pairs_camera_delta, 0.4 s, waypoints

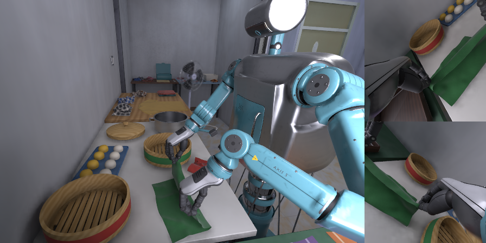R -30 150 691, -13 94 32, -93 0 -37, 0, tips 14 43 123, 21 50 125, 4 44 124. L 34 240 490, 4 93 37, 98 -10 15, 0, tips 14 -49 121, 20 -54 125, 4 -49 123. Base. Camera 1274, 3 -93 -36

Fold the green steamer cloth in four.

R: position x=-27 y=+29 z=+1 rotation rx=+0.2 ry=-2.3 rz=-1.5 thumb thumb_x=+4 thumb_y=+25 thumb_z=-12 index index_x=-2 index_y=-18 index_z=-9 middle middle_x=+1 middle_y=-6 middle_z=-3 | L: position x=-16 y=+27 z=+1 rotation rx=-0.5 ry=-3.1 rz=+1.1 thumb thumb_x=+4 thumb_y=-17 thumb_z=-8 index index_x=-1 index_y=+17 index_z=-7 middle middle_x=+1 middle_y=+4 middle_z=-2 | base forward=+0 left=+0 turn_left=+0.0
